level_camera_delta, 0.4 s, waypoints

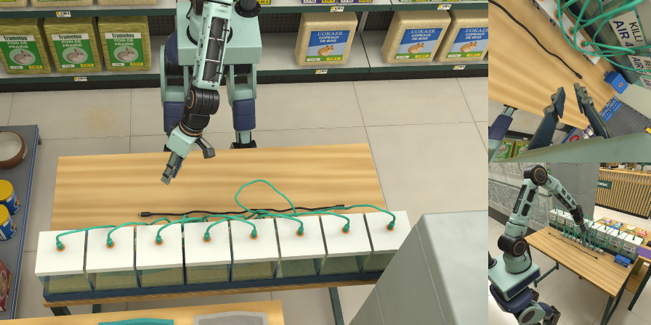R -127 1333 863, -32 93 -18, -44 -31 -84, 24. Camera 2280, 5 82 56, 100 -6 0

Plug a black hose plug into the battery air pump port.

R501533483527470532500
